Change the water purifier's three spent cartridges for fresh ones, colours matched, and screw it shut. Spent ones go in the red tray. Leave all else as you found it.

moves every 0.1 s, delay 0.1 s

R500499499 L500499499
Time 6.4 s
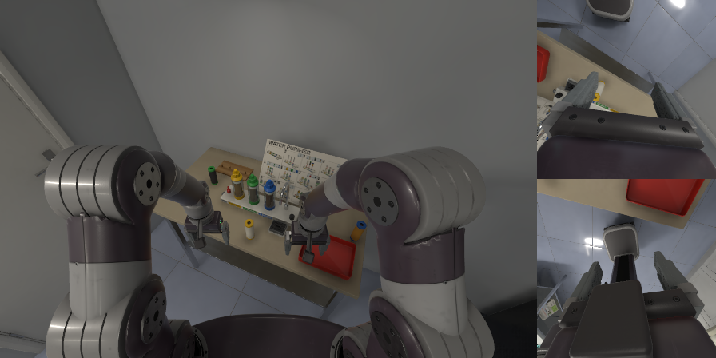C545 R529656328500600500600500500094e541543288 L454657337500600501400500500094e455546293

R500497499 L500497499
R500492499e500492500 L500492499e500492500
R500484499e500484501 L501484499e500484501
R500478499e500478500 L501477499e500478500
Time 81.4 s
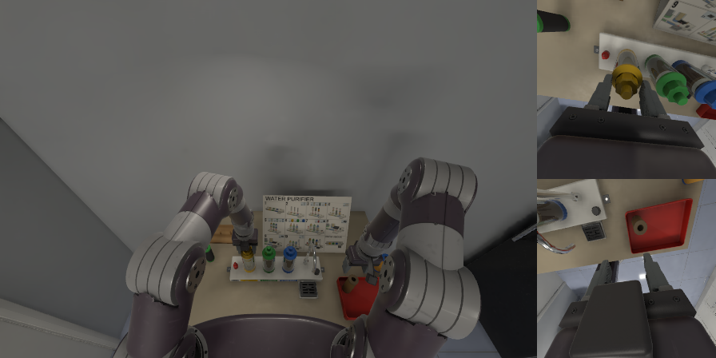C545 R577690328500600500600500500059e571566311 L479707353500600500600500503048e471587324

L499499499500446500500
L500499499500440500500
L500499499500439501500
L499500499500439501500
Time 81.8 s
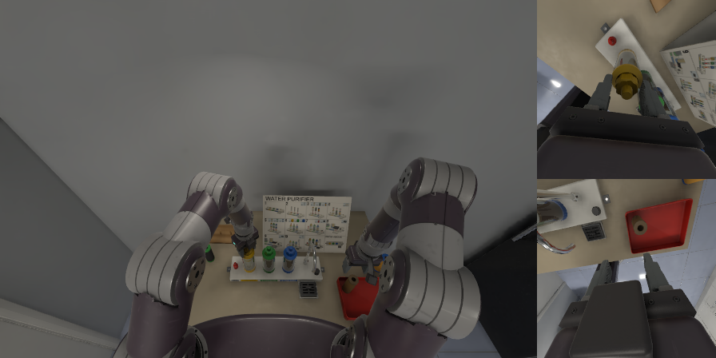C545 R577690328500600500600500500059e571566311 L479707353500600500569500573048e471587324

L499500499500440501500
L499499499500440500500
L499499499500439500500
L499499499500440501500
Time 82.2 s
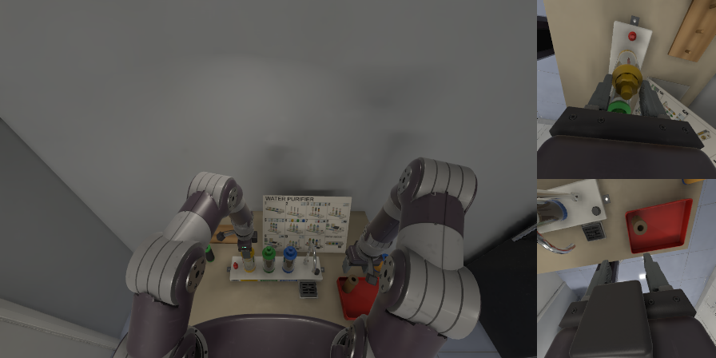C545 R577690328500600500600500500059e571566311 L479707353500600500486500599048e471587324

L499499499500440501500
L499499499500440500500
L499500499500439500500
L499500499500439501500
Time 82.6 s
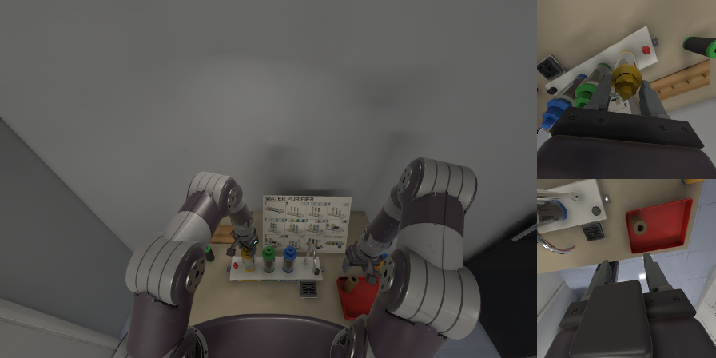C545 R577690328500600500600500500059e571566311 L478707354500600500414500551048e471587324

L499499499500439501500
L500499499500439500500
L499499499500440500500
L499499499500440500500
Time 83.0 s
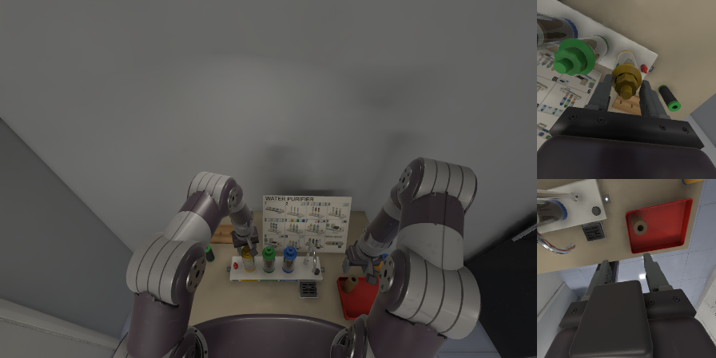C545 R577690328500600500600500500059e571566311 L479707354500600500407500464048e471587324

L499499499500440500500
L499499499500440501500
L499499498500453501500
L500499499501477500500
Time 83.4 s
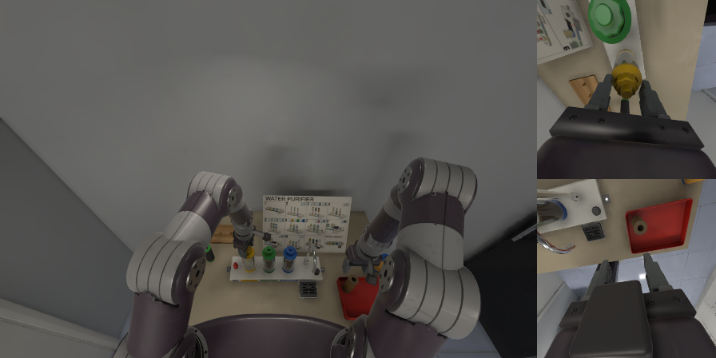C545 R577690328500600500600500500059e571566311 L478707354500600499467499405048e471587325

L500499499501494500460
L499500499500500500460
L499500499500501500463
hold
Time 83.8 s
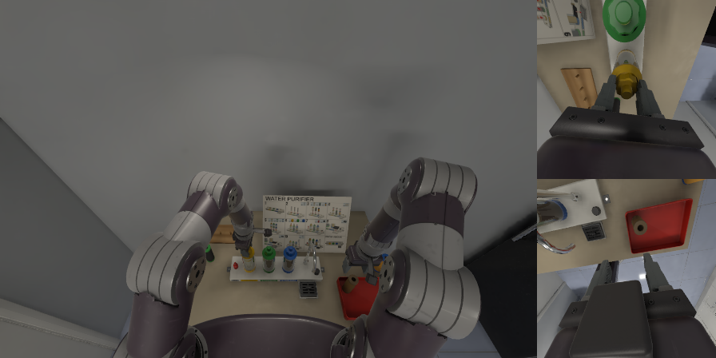C545 R577690328500600500600500500059e571566311 L478707354500600500478500402037e471586324

L499500499500513500500
L499500498500537500500
L499500498500554499500
L499500498500560499500
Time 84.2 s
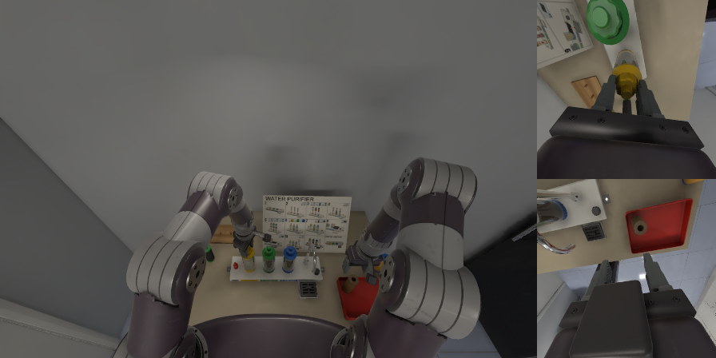C545 R577690328500600500600500500059e571566311 L479707354500600500446500416037e471586324

L499500498500560499500
L499500498500561499500
L499500498500561499500
L499500498500561499500
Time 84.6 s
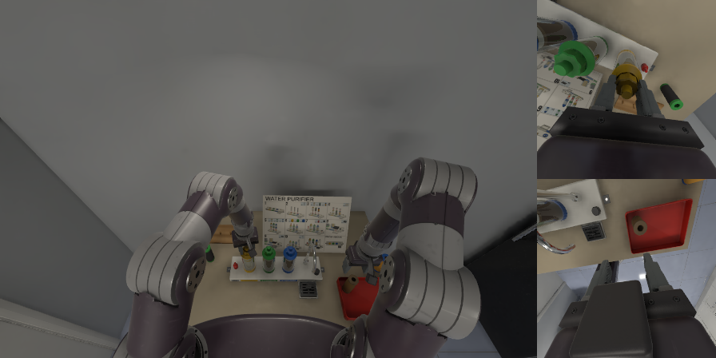C545 R577690328500600500600500500059e571566310 L478707354500600500400500490037e471587324

L499500498500560499500
L498500498500560499500
L498500498500560499500
L498500498500561500500
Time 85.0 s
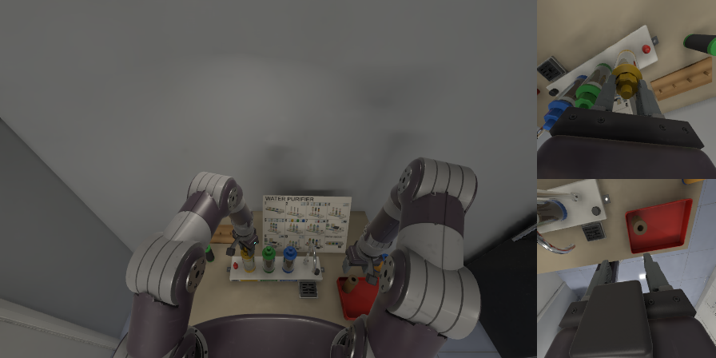C545 R577690328500600500600500500059e570566310 L478707354500600500430500571037e471587324

L498500498500561500500
L498500498500560500500
L498500498500560500500
L498500499499560500500
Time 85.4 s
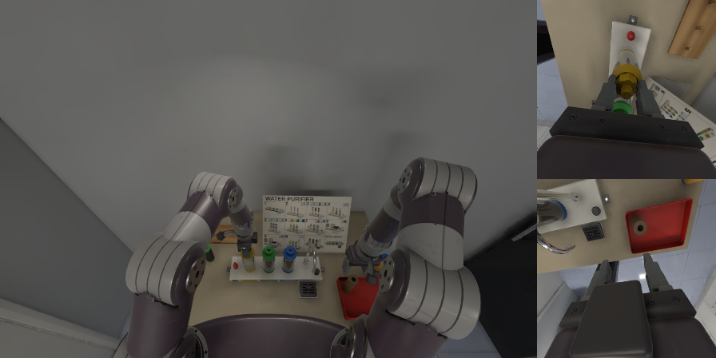C545 R577690328500600500600500500059e570566310 L479707353500600500523500597037e471587324

L498500499499560499500
L498500499499561499500
L498500499500561499500
L498500499500560499500
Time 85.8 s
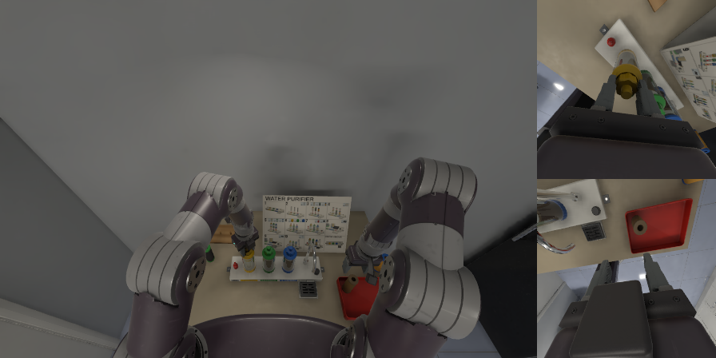C545 R577690328500600500600500500059e570566311 L478707354500600500585500552037e471587325

L498500499500547499500
L498500499500523500500
L499500499500506500500
hold
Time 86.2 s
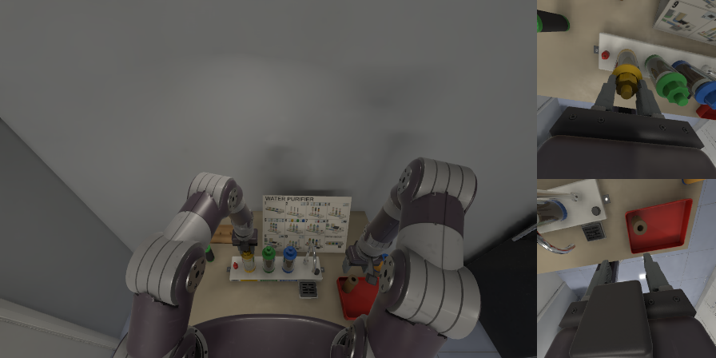C545 R577690328500600500600500500059e570566311 L478707353500600500600500501037e471587324

hold
L499500499500499500512
hold
hold
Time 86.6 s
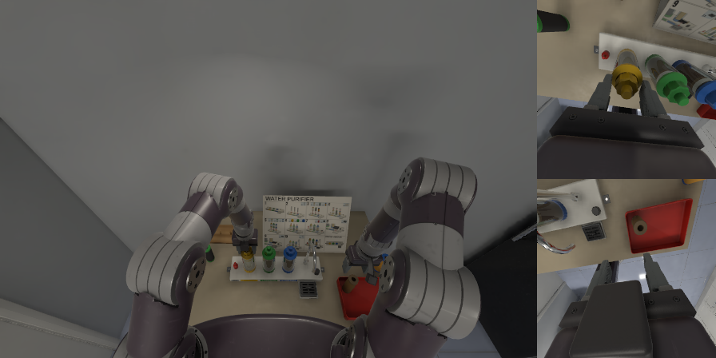C545 R577690328500600500600500500059e571566311 L479707353500600500600500501049e471587324

hold
L499499499500487500500
L499499499500463500500
L499499499500445500500
L499499499500440501500
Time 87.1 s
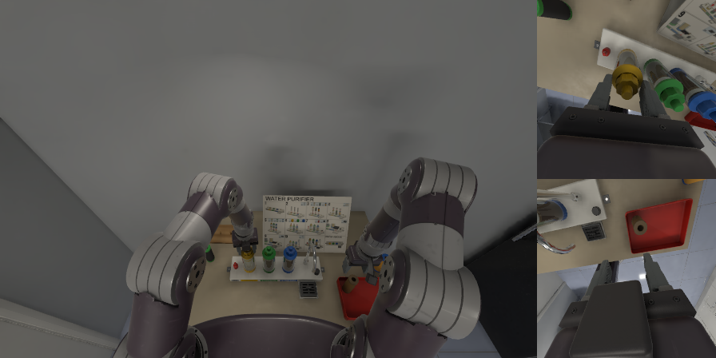C545 R577690328500600500600500500059e571566311 L478707353500600500597500525049e471587324

L499499499500439501500
L500499499500440501500
L500499499500440501500
L499500499501439501500
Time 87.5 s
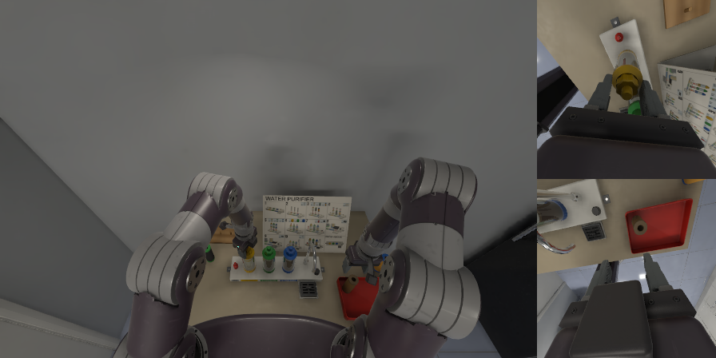C545 R577690328500600500600500500059e571566311 L478707353500600500541500591049e471587324

L499500499501439500500
L499499499500440500500
L499499499500440500500
L499499499500439500500
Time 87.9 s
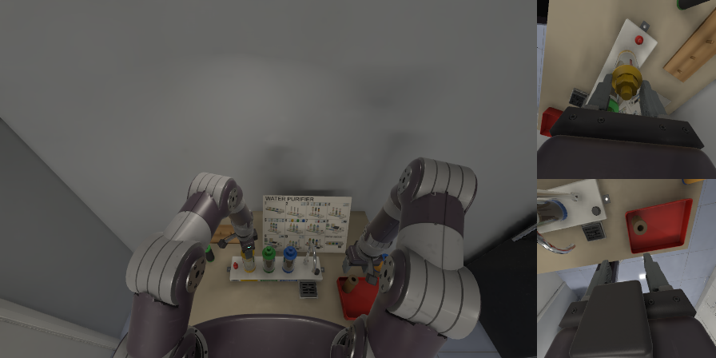C545 R577690328500600500600500500059e571566311 L478707353500600500454500589049e471587324

L500499499500440500500
L500499499500439501500
L499499498500440501500
L499499499500440500500
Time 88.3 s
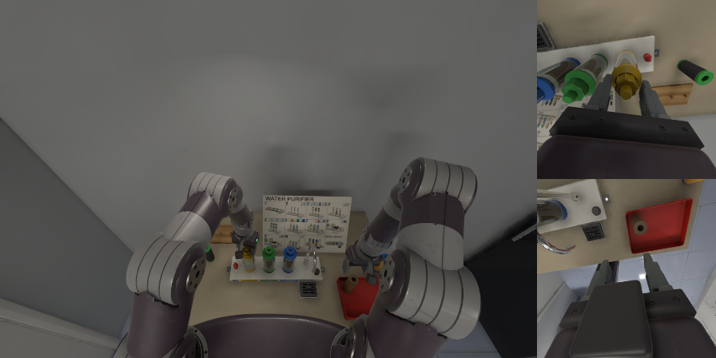C545 R577690328500600500600500500059e571566311 L479707354500600500402500519049e472587324

L499500499500439500500
L499500499500440500500
L499499499500440500500
L499499499500440500500
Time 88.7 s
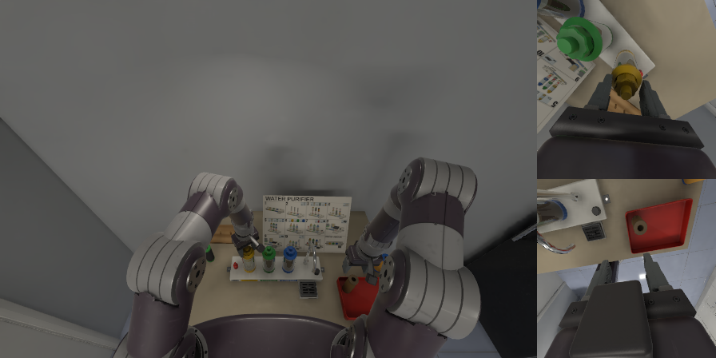C545 R577690328500600500600500500059e571566311 L478707353500600500424500436049e471587324

L500499499500453500500
L500499499500477500500
L499499499501494500460
L499499499501500500460
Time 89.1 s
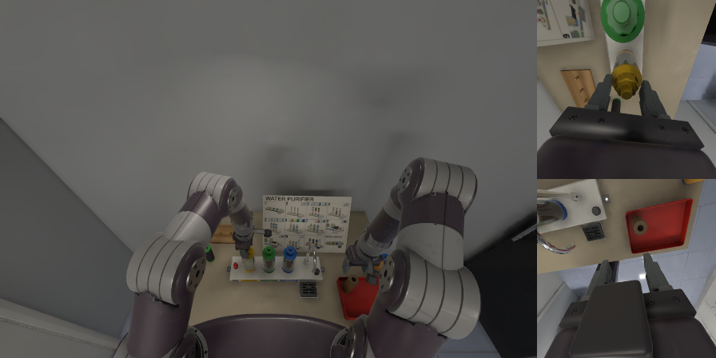C545 R577690328500600500600500500059e571566311 L479707354500600499478500402049e471587325

L499499498500500500460
L499499498500500500490
L499499498500514500490
L499499498500538500490
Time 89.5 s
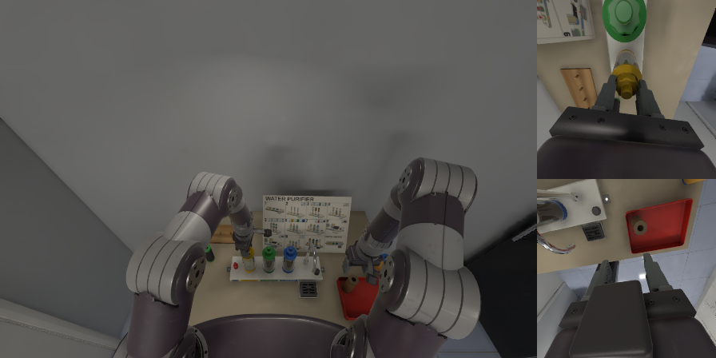C545 R577690328500600500600500500059e571566310 L479707353500600500479500402036e471587324

L499500498500555500500
L499500498500559500500
L499500498500560499500
L499500498500561499500
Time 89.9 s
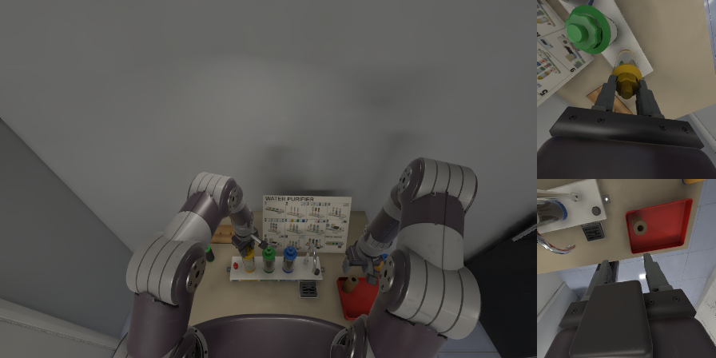C545 R577690327500600500600500500059e571566310 L478707353500600500421500438036e471587324

L499500498500561499500
L499500498500561499500
L499500498500561499500
L498500498500561499500
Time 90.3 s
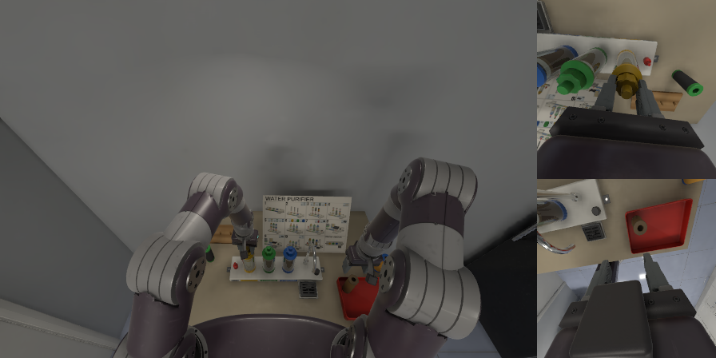C545 R577690327500600500600500500059e570566310 L479708354500600500403500523036e471587324

L498500498500560499500
L498500498500561500500
L498500498500560500500
L498500498500560500500
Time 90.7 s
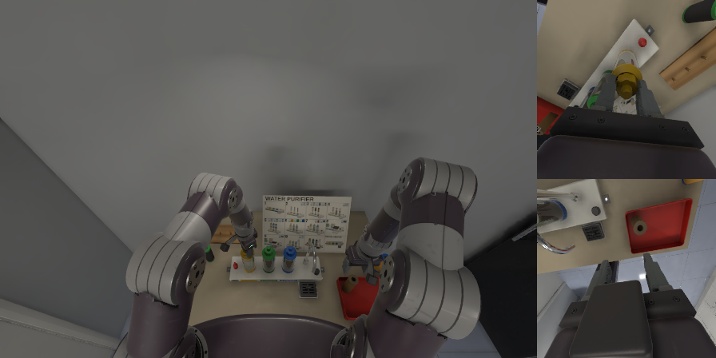C545 R577690328500600500600500500059e570566310 L478708354500600500458500591036e471587324

L498500498500560500500
L498500499499561499500
L498500499499561499500
L498500499500560499500
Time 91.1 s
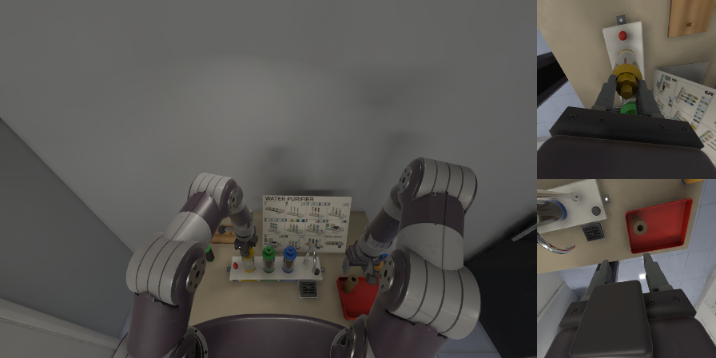C545 R577690328500600500600500500059e570566311 L479708354500600500544500590036e471587324

L498500499500560499500
L498500499500560499500
L498500499500547500500
L498500499500524500500
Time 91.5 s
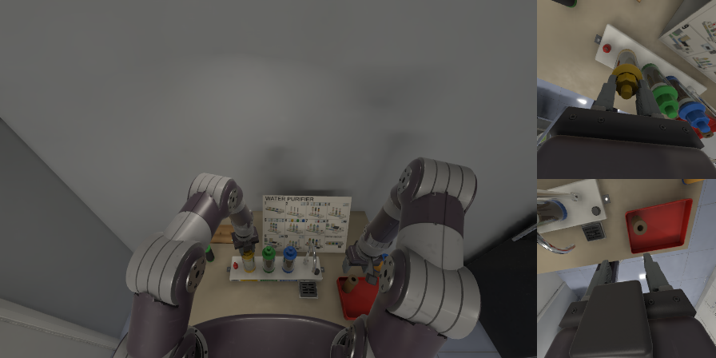C545 R577690328500600500600500500059e570566311 L478708353500600500598500522036e471588324

hold
hold
hold
L499500499500499500512
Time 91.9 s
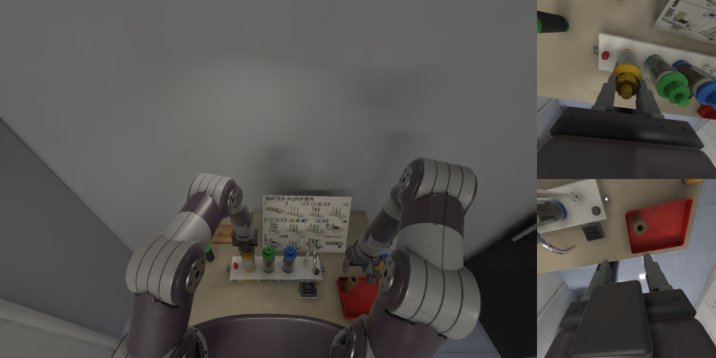C545 R577690328500600500600500500059e570566311 L478708354500600500600500500036e471588324

hold
hold
hold
L499499499500487500500
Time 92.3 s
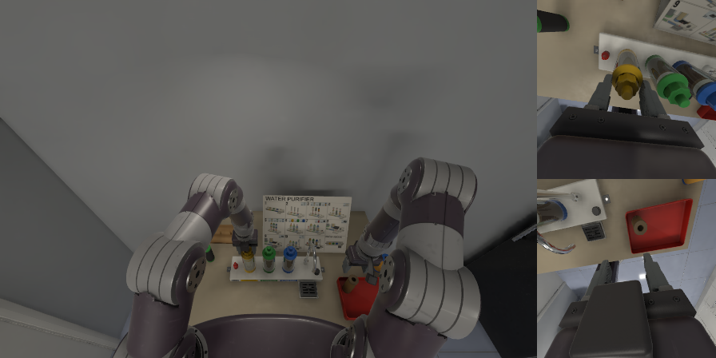C545 R577690328500600500600500500059e571566311 L479708353500600500600500501048e472588324

L499499499500463500500
L499499499500446500500
L499499499500441500500
L499499499500440501500
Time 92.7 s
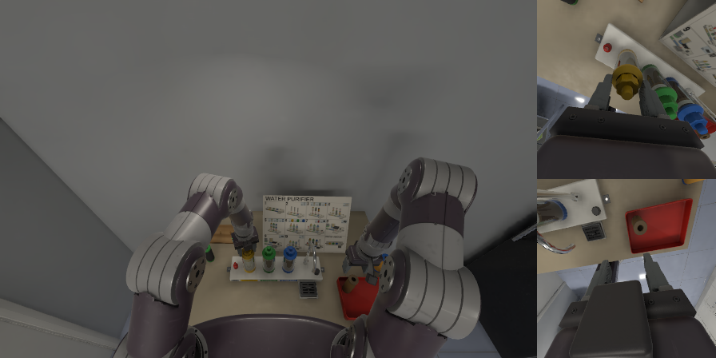C545 R577690328500600500600500500059e571566311 L478708353500600500589500545048e471588324

L500499499500440501500
L500499499500440501500
L499499499500439501500
L499499499500440500500
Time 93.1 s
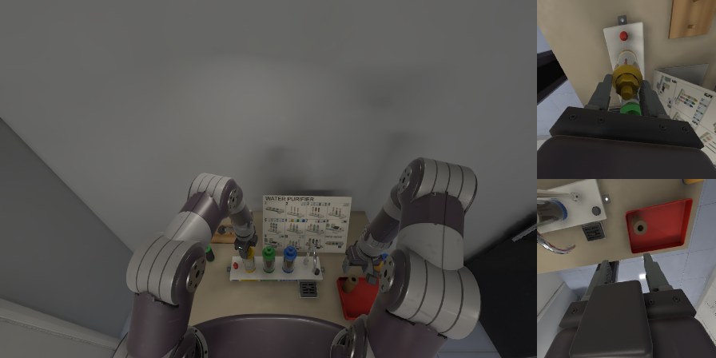C545 R577690328500600500600500500059e571566311 L479708353500600500509500600048e471588324

L499499499500441500500
L499499499500440501500
L499500499500440501500
L500500499500440500500
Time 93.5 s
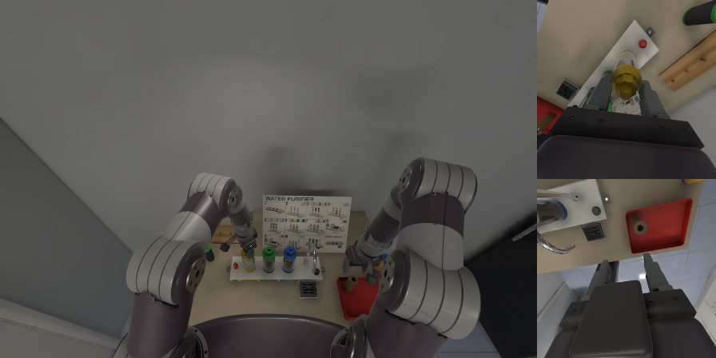C545 R577690328500600500600500500059e571566311 L478708353500600500437500578048e471588324

L500499499500440500500
L499499499500440501500
L499499499500440501500
L499499499500439500500
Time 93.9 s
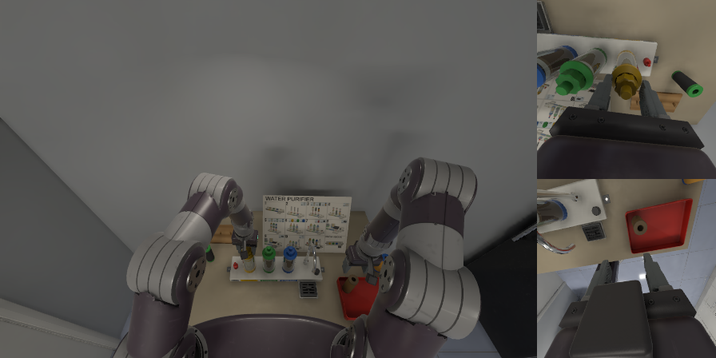C545 R577690328500600500600500500059e571566311 L478708353499600500401499489048e471588325

L499499499501440500500
L499499499501440500500
L500499499500440500500
L500499499500440500500
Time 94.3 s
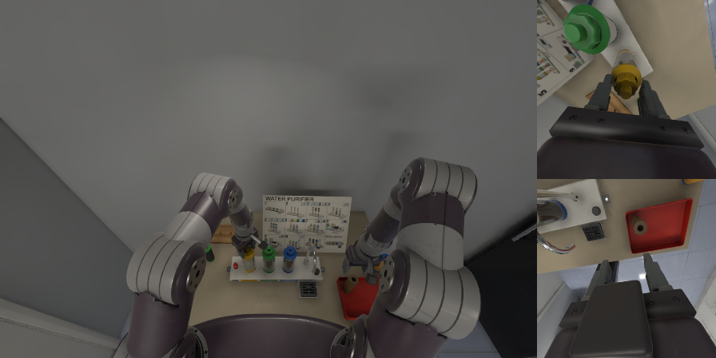C545 R577690328500600500600500500059e571566311 L478708354500600500437500422048e471587324

L499499499500440501500
L499499498500454501500
L499500498500477500500
hold
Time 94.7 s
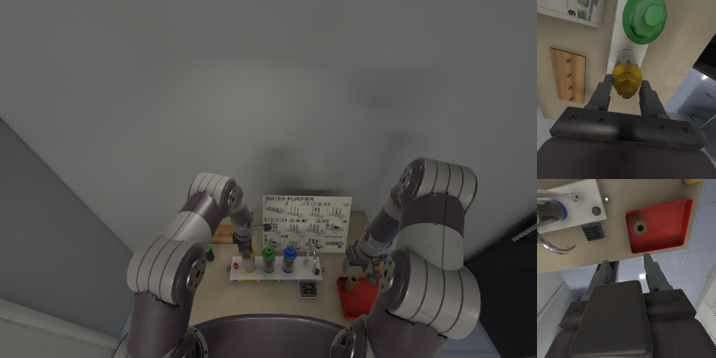C545 R577690328500600500600500500059e571566311 L478708353500600500514500401048e471587325

hold
hold
L500499499
L500499499500500500460
L499499499500500500460
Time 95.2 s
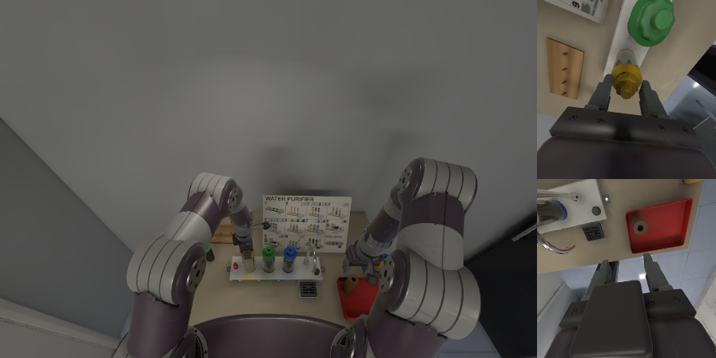C545 R577690328500600500600500500059e571566311 L479708353500600500519500402046e471588325

L499499499500500500463
hold
L499499499500504500500
L499499499500525500500
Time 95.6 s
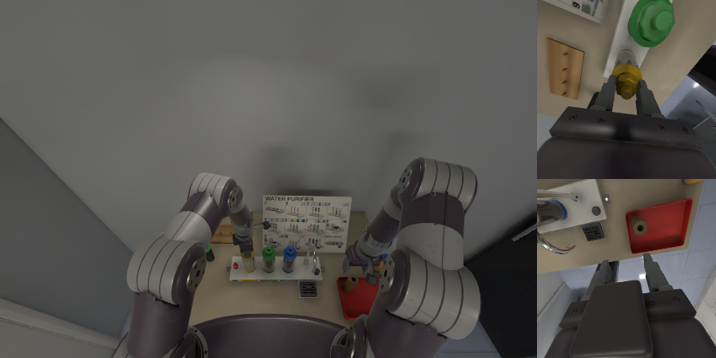C545 R577690328500600500600500500059e571566311 L478708354500600500519500402037e471588325

L499499499500547500500
L499499499500558499500
L499499498500560499500
L499499498500560499500
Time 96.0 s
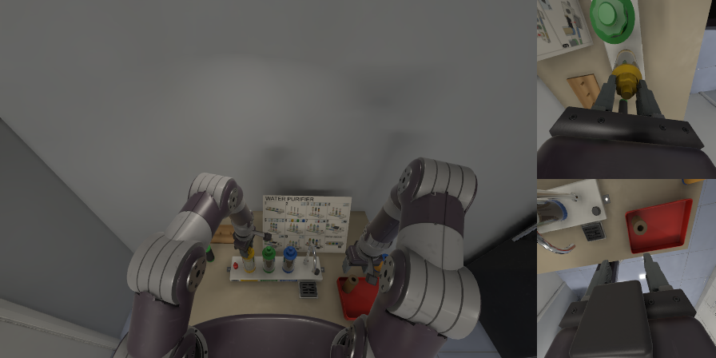C545 R577690328500600500600500500059e571566310 L478708353500600500452500412037e471588324

L499499498500560499500
L499499498500560499500
L499499498500559499500
L499499498500559499500
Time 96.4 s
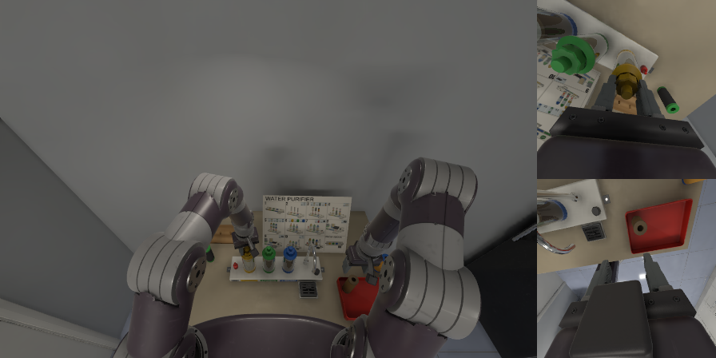C545 R577690327500600500600500500059e571566310 L478708353499600500402499481037e471588324

L499499498500560499500
L499499498500561499500
L498499498499560499500
L498499498499560499500
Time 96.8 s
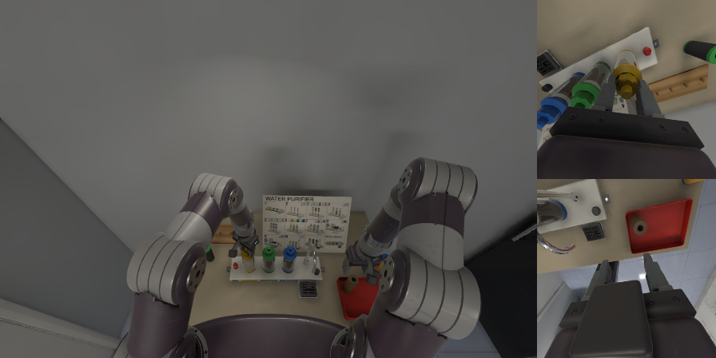C545 R577690327500600500600500500059e571566310 L479708353500600500424500565037e471588324

L498500498499560499500
L498500498499559500500
L498500498499560500500
L498500498499560500500
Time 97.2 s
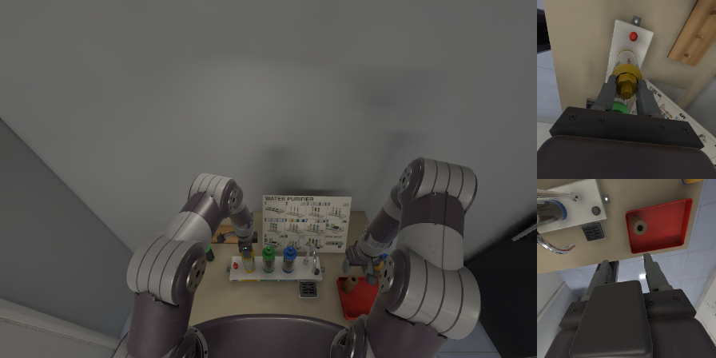C545 R577690328500600500600500500059e570566311 L479708354500600501502499600037e471588325

L498500499499560500500
L498500499499560499500
L498500499499560499500
L498500499500560500500
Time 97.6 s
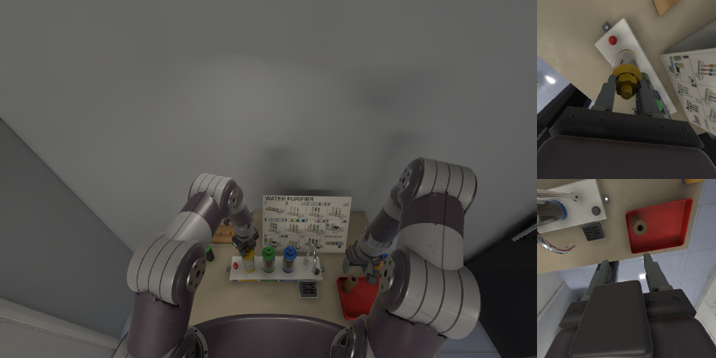C545 R577690328500600500600500500059e570566311 L478708354500600500579500561037e471588325

L498499499500556500500
L498499499500537500500
hold
L499500497499506500500
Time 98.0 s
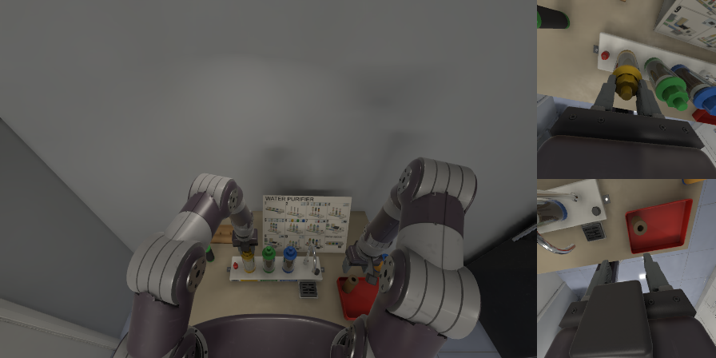C545 R577690328500600500600500500059e571566310 L478708354500600501600500504037e471588324

hold
hold
L499500497500503500516
hold
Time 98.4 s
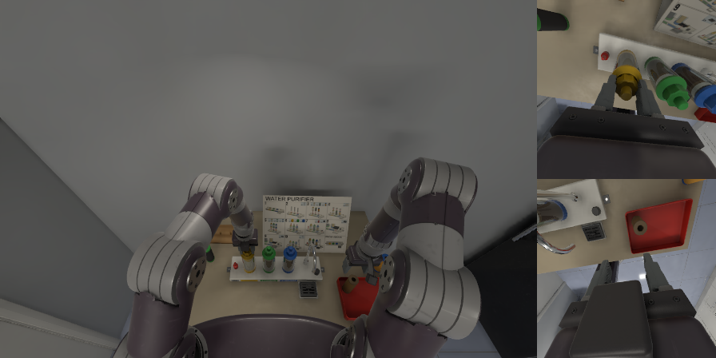C545 R577690327500600500600500500059e571566310 L479708354500600500600500503037e471588324

hold
L499499499
L499497500
L499489500
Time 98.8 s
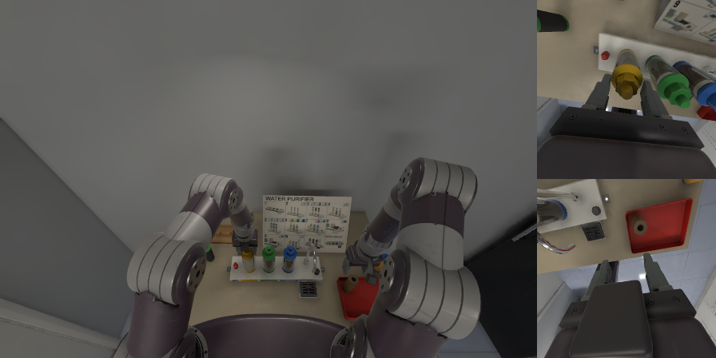C545 R577690328500600500600500500059e571566311 L479708353500600500600500501053e472588325

L499480499
L500472499
L501468498
L508471499499503500500
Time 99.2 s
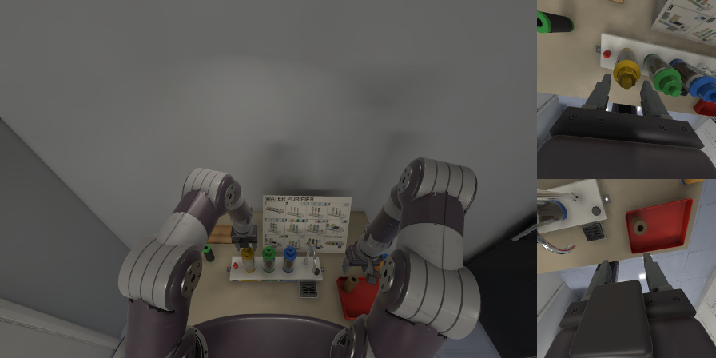C545 R577690328500600500600500500059e571566310 L479699353500600501600500501053e471582322

L516479499499505500500
L524491499500507500500
L529501499500508500500
L533508499499509500500
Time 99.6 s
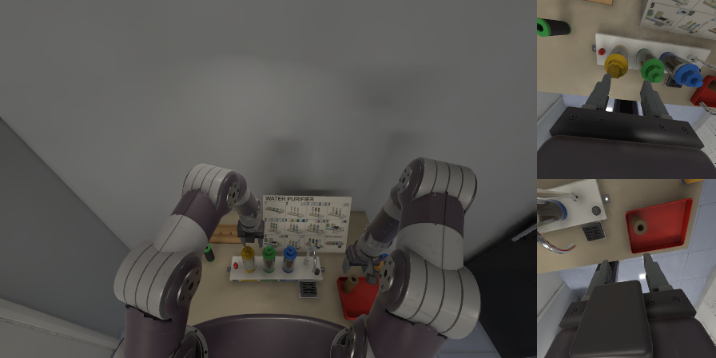C545 R577690328500600500600500500059e571566311 L487693354499600500600501493053e474576318

L535509499500510499500
L528506499500508499500
L518504498500505499500
L508502498
